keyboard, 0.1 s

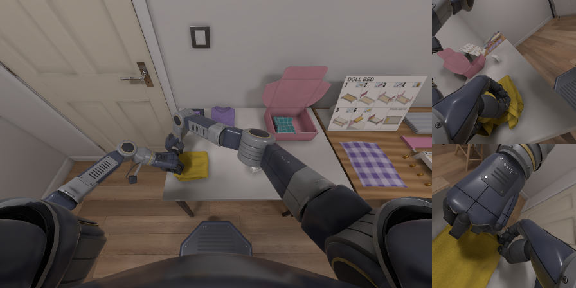R -183 653 388, 23 97 2, -97 23 -6, 0, tips 16 42 123, 23 58 125, 7 56 124, -10 43 56, -22 42 51. L -178 653 282, 23 97 1, -97 23 -6, 0, tips 16 -45 122, 24 -52 124, 6 -53 124, -10 -43 56, -22 -42 51. Base. Head 0 56. Camera 1486, 0 83 56, 100 0 0

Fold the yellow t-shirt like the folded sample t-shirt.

R> f4 L> f3 s1 l1
